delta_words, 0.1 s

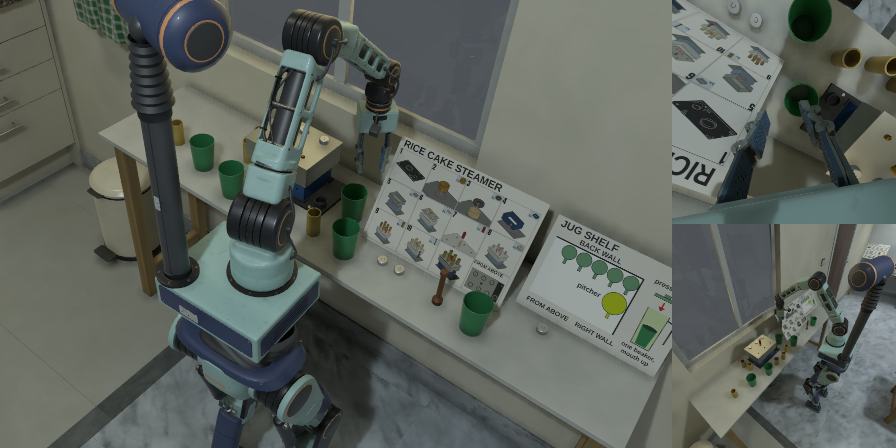R 164 1103 1397, 1 100 0, -99 1 -14, 47. Base. Camera 1308, 4 69 72, 100 -6 0

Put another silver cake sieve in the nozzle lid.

R right 37 down 3 near 41 tipnear 1 cw 2 B500500500
